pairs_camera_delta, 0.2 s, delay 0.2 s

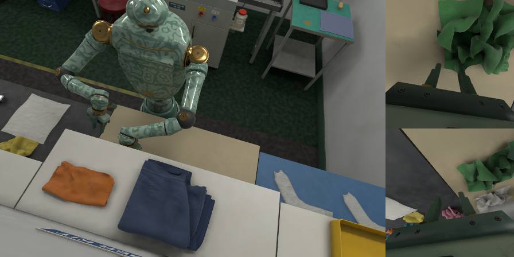R -513 3 1147, -32 72 62, 83 53 -17, 43. L -339 131 1194, -12 49 86, -84 -51 17, 41. Base. Camera 1198, 10 -45 -89

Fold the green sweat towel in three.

R: position x=+0 y=+0 z=+0 | L: position x=-5 y=+12 z=+19 rotation rx=+1.3 ry=+0.4 rz=-1.0 | base forward=+0 left=+0 turn_left=+0.0
